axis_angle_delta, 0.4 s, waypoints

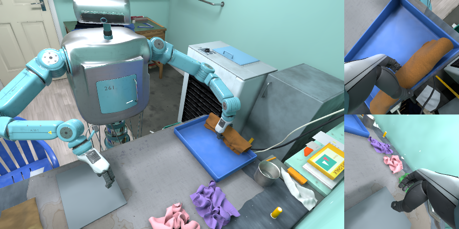R 489 -197 132, 8 3 -100, 94 34 9, 45, tips 15 17 124, 21 76 125, 4 77 125. L 475 484 69, 1 69 -72, 0 72 69, 57, tips 15 -10 124, 21 -83 125, 4 -83 125. Base. Camera 945 -253 814, -62 46 -64, 53 84 9

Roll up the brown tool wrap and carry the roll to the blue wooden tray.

right position: 0.0 0.0 0.0; gripper: 4.5; thumb: 0.0 0.0 0.0; index: 0.0 0.0 0.0; middle: 0.0 0.0 0.0
left position: -0.1 -1.3 -1.0; rotation: -1.00 0.05 -0.01 1.5; gripper: 4.2; thumb: 0.1 -1.6 -0.2; index: 0.0 1.1 -0.1; middle: 0.0 0.8 -0.1
base: 0.0 0.0 0.0
